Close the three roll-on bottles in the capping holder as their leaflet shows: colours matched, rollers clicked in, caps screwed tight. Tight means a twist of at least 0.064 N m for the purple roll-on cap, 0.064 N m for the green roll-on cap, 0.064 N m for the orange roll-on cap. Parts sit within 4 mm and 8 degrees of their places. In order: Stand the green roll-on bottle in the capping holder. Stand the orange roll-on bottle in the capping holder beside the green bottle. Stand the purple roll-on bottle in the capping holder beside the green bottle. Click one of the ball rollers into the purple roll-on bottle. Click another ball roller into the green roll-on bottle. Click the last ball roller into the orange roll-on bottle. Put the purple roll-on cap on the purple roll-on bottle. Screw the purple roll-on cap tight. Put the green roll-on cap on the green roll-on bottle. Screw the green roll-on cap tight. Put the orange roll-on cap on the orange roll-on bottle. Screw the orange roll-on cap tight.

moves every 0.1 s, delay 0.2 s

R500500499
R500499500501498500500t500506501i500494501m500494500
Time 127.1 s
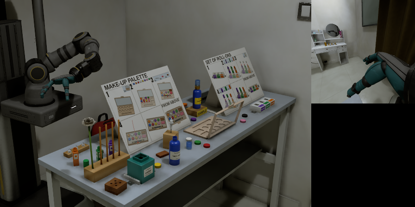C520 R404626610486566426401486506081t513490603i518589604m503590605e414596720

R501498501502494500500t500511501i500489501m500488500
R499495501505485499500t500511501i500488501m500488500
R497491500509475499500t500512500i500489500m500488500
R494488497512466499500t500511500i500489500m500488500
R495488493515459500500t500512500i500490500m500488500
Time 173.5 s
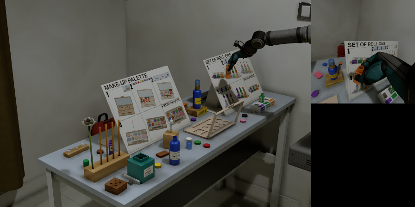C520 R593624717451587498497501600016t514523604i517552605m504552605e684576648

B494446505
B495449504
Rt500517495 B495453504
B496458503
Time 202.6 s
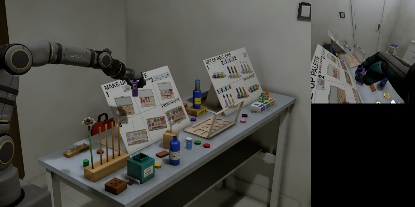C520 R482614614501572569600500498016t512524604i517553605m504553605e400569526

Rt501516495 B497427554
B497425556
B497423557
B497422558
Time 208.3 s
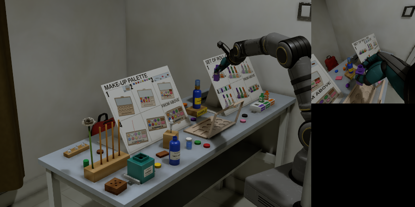C520 R570614670439572533548500588016t512524604i517553605m504553605e609569554

B516421529
B516422529
B516423528
B516425528
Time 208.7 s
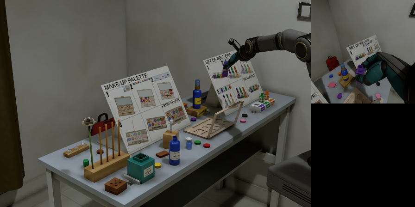C520 R583614688437572528540500592016t512524604i517553605m504553605e635569579

Rt501515496 B516426527
B515428527
B515430526
B514433525
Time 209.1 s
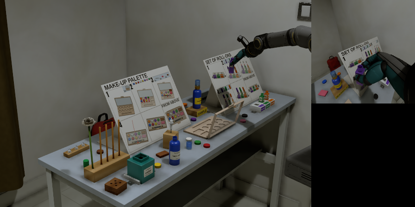C520 R591614702435572523534500594016t512524604i517553605m504553605e648569595

B513435524
B513437523
B512440522
B512444521
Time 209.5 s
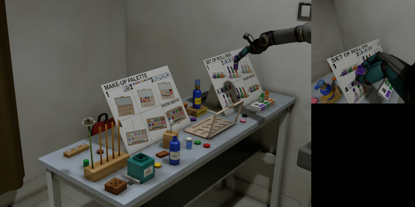C520 R598614717433572519527500596016t512524604i517553605m504553605e663569615

B511447520
B510450518
B509454517
B508458516
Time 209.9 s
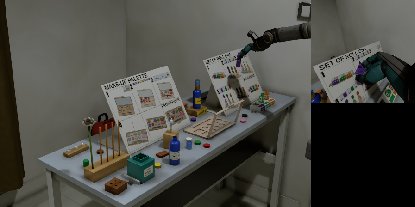C520 R604614730432572515521500598016t512524604i517553605m504553605e675569632

B508462514
B507466512
B506470511
B505474510
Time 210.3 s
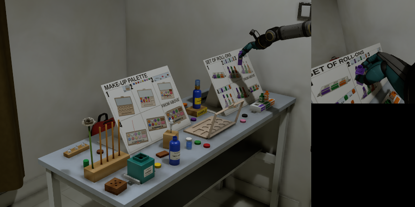C520 R608614740432572512517500599016t512524604i517553605m504553605e683569646

B504478508
B503482506
B502487505
B502491504
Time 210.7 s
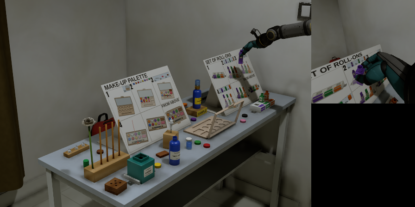C520 R609614746432572510514500599016t512524604i517553605m504553605e688569654

hold
hold
hold
R498502502500498500500
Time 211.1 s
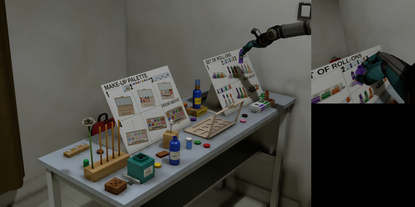C520 R610614748431572509513500599016t512524604i517553605m504553605e689569657

R496506506500496500500
R494511510500492500500
R493515513500487500500
R495519514500483501500
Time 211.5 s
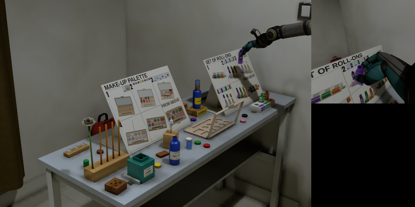C520 R609616749431572507510500600016t512524604i517553605m504553605e689570660

R499523512501480501500
R503527508501478501500
R507530503501477501500
R512534498501475501500
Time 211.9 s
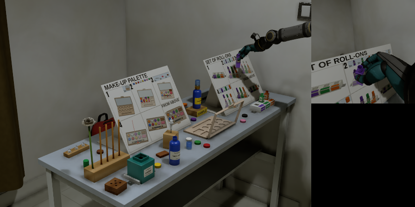C520 R607622752431572495493500600016t512524604i517553605m504553605e692572668

R517539492501472502500
R524545485501469502500t503515495
R529551479501467502500
R534554473501467502500
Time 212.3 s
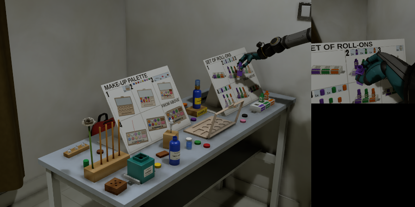C520 R612636750436572475463499593016t512524604i517553605m504553605e706579685

R536556469502469502500
R536553468502474502500
R534548469501479502500
R528537475500485501500
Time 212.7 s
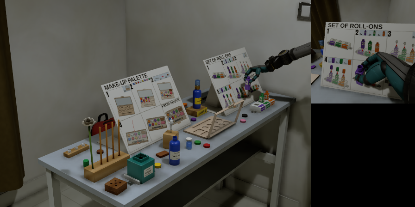C520 R623653741446572457434496575016t512524604i517553605m504553605e720589695

R520525482500489500500
R512514490
hold
hold
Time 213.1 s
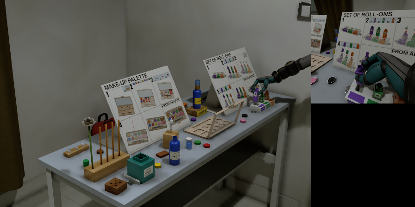C520 R631663734451572450425495566016t512524604i517553605m504553605e726594698

hold
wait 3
R499500500499500499500
R499502501498499498500
R498506501497499497500
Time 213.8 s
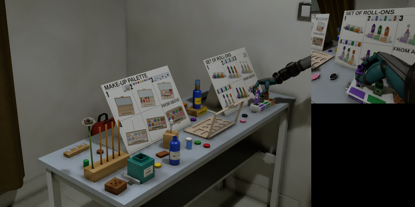C520 R632664733453572450424495565016t512524604i517553605m504553605e727594698

R498510502497499497500
R499515502
R499518501
R500518500
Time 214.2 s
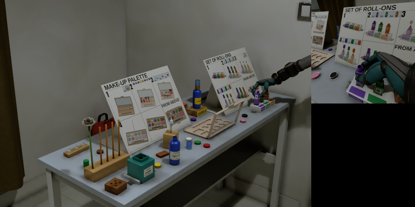C520 R631666734455572447423499564016t512524604i517553605m504553605e725595698

R500515500
R500510500
hold
hold
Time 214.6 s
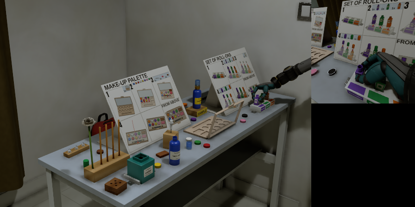C520 R631671734456572447423500564016t512524604i517553605m504553605e724598700

hold
Rt501511497i500491498m500496499
Rt500504499i500497499m500499499
Rt500499500i500501500m500501500
Rt500499500m500501500
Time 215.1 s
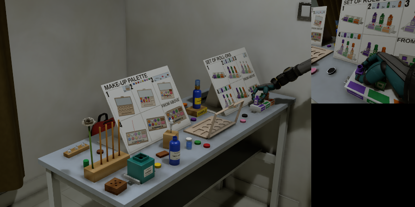C520 R631672734456572447423500564016t512524604i518553606m503554605e724599701

Rt500498500i500502500m500502500
Rt500498500i500502500m500503500
Rt500494500i500507500m500506500
Rt500495500
Rm500504500
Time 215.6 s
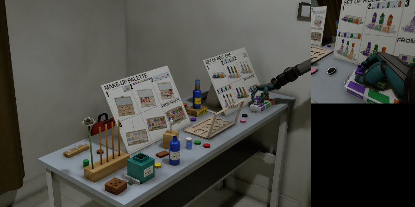C520 R631672734456572447423500564022t512521604i518556606m503557605e724599701

hold
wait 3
R501494502t501505500i500494499m500495500
R503487503
R503479504501500499500i500495500m500495500
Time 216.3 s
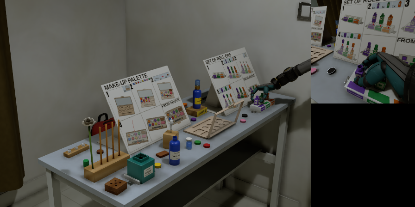C520 R631672734456572447423500564032t512517604i518562606m503562605e724599701

R500473501502499498500t500501500i500499500m500499500
R492465492505498495500t500506499i500497499m500499499
R481458482508496493500t500499500i500499500m500500501
R468458469510496492500t500505499i500496500m500498500
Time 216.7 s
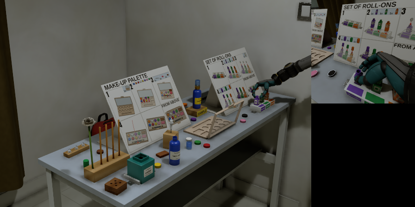C520 R632666735457573447423500564022t513521604i518556605m503557605e724595699

R458462459510497492500t500499501i500501501m500499501
R456467456t500504500i500499500m500499500
R459471458503500498500t500498501i500502500
R470477466501501500500
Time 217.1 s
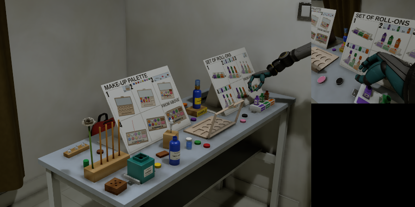C520 R621652724466582455420500561018t513524604i518554605m503555606e715580688

R481483475t500498500
R491490485
hold
R499498498
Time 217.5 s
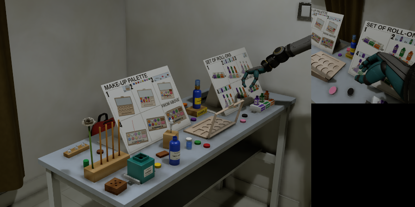C520 R613646715465583456421500561019t513523604i518555605m503555605e711576683

hold
hold
R500498501
R500492501e500493501
R500483500e500484501
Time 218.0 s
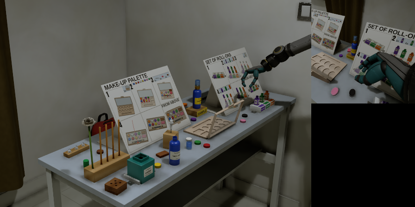C520 R613645714465583456421500561020t513523604i518555605m503555605e711575682

R500473500e500475500
R500466500e500470497
R500467500e500470498
R500469501e500471499
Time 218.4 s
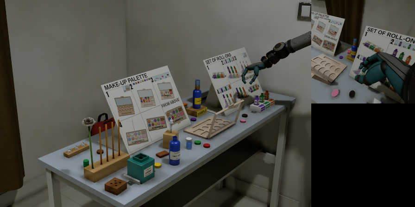C520 R613638714465583456421500561020t513523604i518555605m503555605e711569681

R500472501e500472500
R500472501e500472500
R500473500e500472501
R500478500e500474503
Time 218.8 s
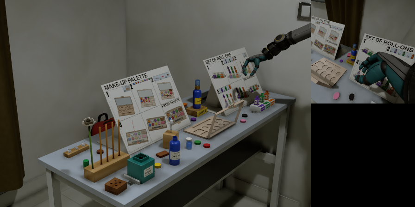C520 R613630714465583456421500561020t513523604i518555605m503555605e711562681

Re500483503
hold
hold
hold
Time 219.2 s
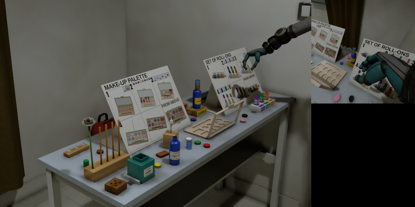C520 R613624714465583456421500561020t513523604i518555605m503555605e711553682

hold
B501502500
B502507500
B504514500
B505521499
B507527499
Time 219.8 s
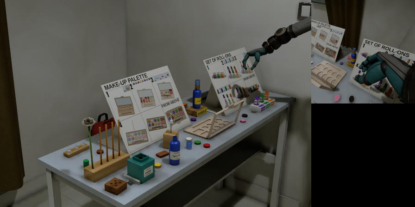C520 R611623713465583456421500561020t513523604i518555605m503555605e709553680

B509532499
B510537499
B511543499
B513548499
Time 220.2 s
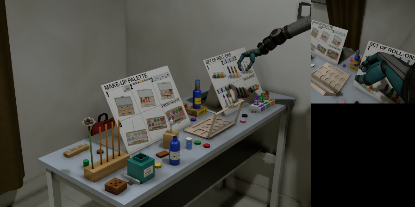C520 R604623707465583456421500561020t513523604i518555605m503555605e702553675

B514553499
B515557498
B516561498
B518564498
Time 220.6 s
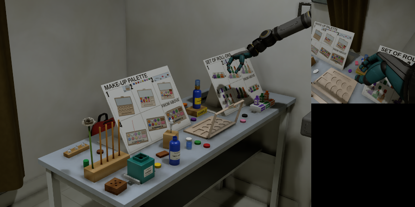C520 R586623694465583456421500562020t513523604i518555605m503555605e681553660

B518568498
B519570498
B519573498
B520574498
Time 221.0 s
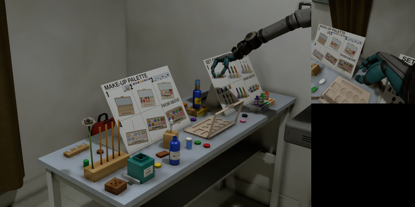C520 R567623681465583456422500562020t513523604i518555605m503555605e665553648

B521576498
B521577498
B521578498
B520577498
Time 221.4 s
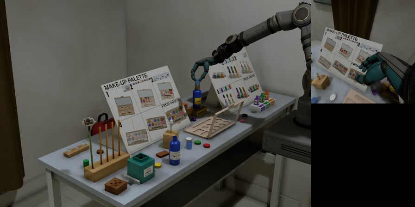C520 R540623661464583456422500563020t513523604i518555605m503555605e634553625

R500499500 B520576498
B520575498
B520574498
B519571498
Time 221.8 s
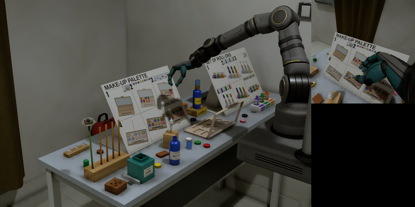C520 R514623643464583456422500563020t513523604i518555605m503555605e608553607

B519569498
B518566498
B517563499
B515558499
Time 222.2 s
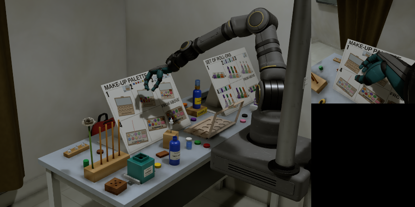C520 R490623626464583457423500564020t513523604i518555605m503555605e584553590

B514554499
B513549498
B512545498
B511540499
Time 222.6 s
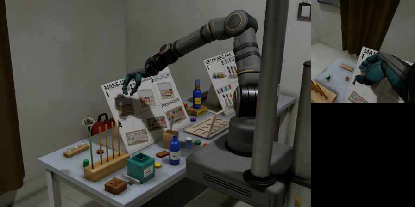C520 R473623614464583457423500564020t513523604i518555605m503555605e570553579

B510534499
B508528499
B506523499
B504517500
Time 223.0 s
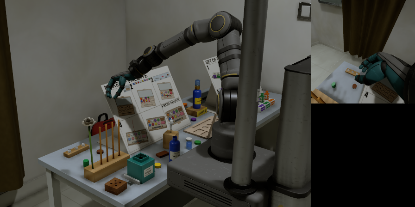C520 R457623604464583457423500564020t513523604i518555605m503555605e553553568

B503511500
hold
hold
hold
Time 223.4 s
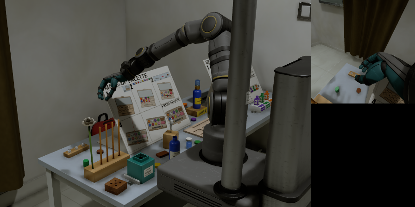C520 R452623601464583457423500564020t513523604i518555605m503555605e549553565

hold
hold
R494504501501500499500
R486510503503500497500
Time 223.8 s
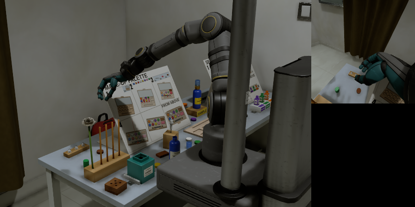C520 R452623601464583457423500564020t513523604i518555605m503555605e549553565

R472522506507498494500
R461535510511497490500
R453548514516499486500
R452559519520503483500
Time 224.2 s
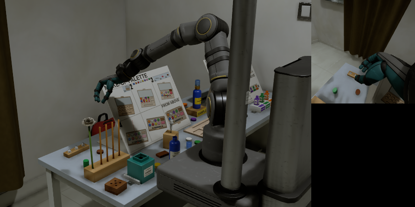C520 R448627602467585460423500563020t513523604i518555605m503555605e545554566

R456566522522508481500
R463569525523511481500
R471567524521514482500
R477563522519514484500
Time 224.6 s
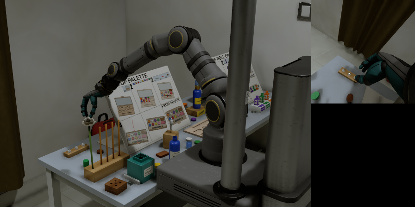C520 R434647608483596478425502566020t513523604i518555605m503555605e524563566

R483550515514511488500
R488536509510507493500
R494521504
R498510502503502499500
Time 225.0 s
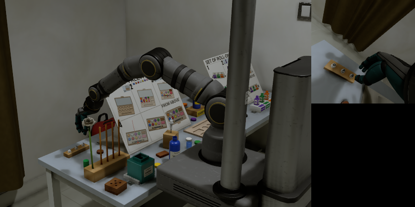C520 R426667616499600498435501576020t513523604i518555605m503555605e500582555

hold
hold
hold
hold
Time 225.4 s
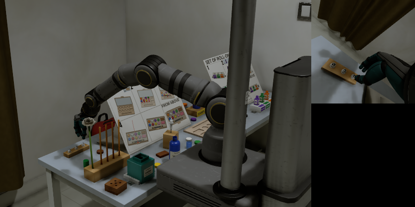C520 R426670616500600500437500577020t513523604i518555605m503555605e498585554

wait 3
R501505501
R502510501
R502518501
R502523501
R502522501
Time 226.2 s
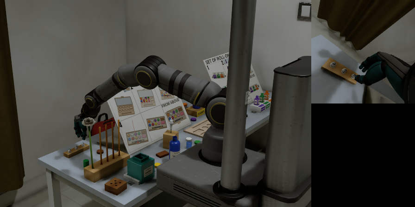C520 R426671616500600500437500577020t513523604i518555605m503555605e498586554

R502518501
R501510500
hold
R500501500
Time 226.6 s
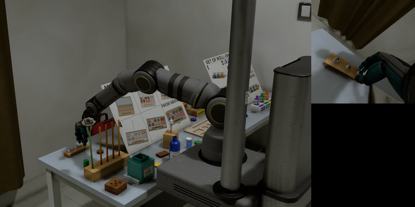C520 R427678616500600500437500577020t513523604i518555605m503555605e497591555

Rt500502500i500498500m500497500
Rt500505500i500496500m500495500
R501501500499500500500i500496500m500495500
Rt500499500i500495500m500495500
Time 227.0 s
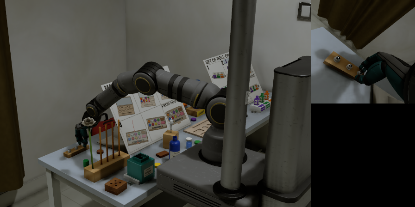C520 R426679616500600500437500577019t513523604i518555605m503554605e497591554

Ri500495500
Rt500504499i500498499m500500499
Rt501509498i500497498m500499499
hold
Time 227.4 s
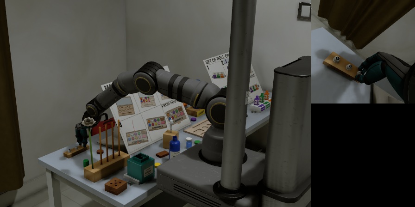C520 R426679616500600500437500577013t513524604i518550605m503548605e497591555

hold
hold
hold
R500500501
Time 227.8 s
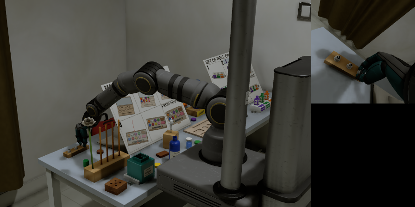C520 R427679616500600500437500577009t513527604i518549604m503549604e497591555

R500499501t500505499i500498500
Rt500506498i500497499m500498499
Rt500504499i500497499
hold
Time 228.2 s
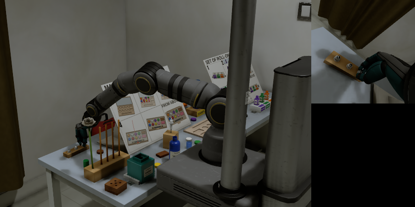C520 R427679616500600499437500577007t513530603i518549604m503548605e497591555

hold
R500492500
R500484499499499501500
R499468495496497505500
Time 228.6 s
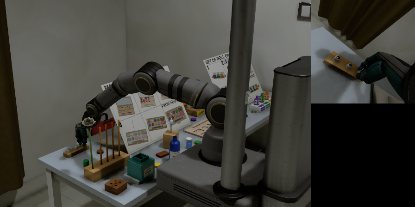C520 R426679616500600500437500577006t513530603i518549604m503548604e497591555

R498454489491494510500
R499440482486491515500
R503430477482489519500t500505498i499496499
R511424475481489520500t500506498
